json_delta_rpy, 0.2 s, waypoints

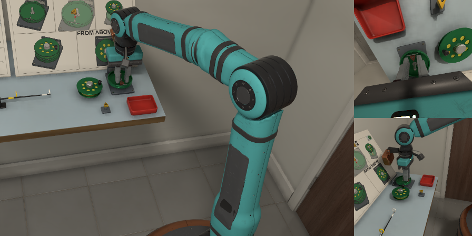R 515 404 42, 0 0 -100, -39 92 0, 21. Camera -626 282 1030, 71 -6 -70, 8 -98 16

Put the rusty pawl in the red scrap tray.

{"arm": {"position": {"x": -0.9, "y": -0.4, "z": -5.7}, "rotation": {"roll": 0.1, "pitch": -0.1, "yaw": 0.0}}}
